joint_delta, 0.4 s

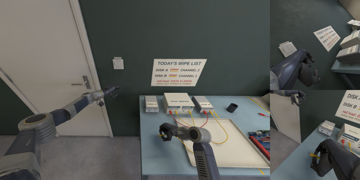R joints 75 11 -67 108 39 -80 -2, 440 -160 83, -8 41 -91, 99 17 -2, 0, tips 18 35 106, 19 55 108, 6 45 62, -10 43 56, -22 42 51. L joints 27 73 -99 31 9 43 70, 748 132 176, 47 -53 -71, -47 53 -71, 15, tips 17 -25 106, 17 -69 107, 6 -43 75, -10 -40 66, -21 -39 60. Torso joints 660. Base. Head 0 37. Camera 121 0 685, 79 0 -61, 0 -100 0

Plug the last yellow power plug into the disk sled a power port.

R416530534485390583702500t501512493i503488492m500500501r500500500l500500500 L500500500501500500500501t500500500i500500500m500500500r500500501l501500500 B500500500
